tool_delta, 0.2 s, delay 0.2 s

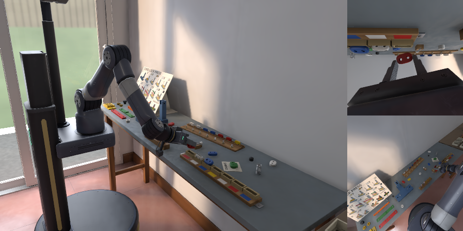R 79 496 1074, 69 51 52, -69 23 69, 43. Base. Camera 570, 1 32 95, 100 -2 0

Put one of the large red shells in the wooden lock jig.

R512498505507496533497 B500500500
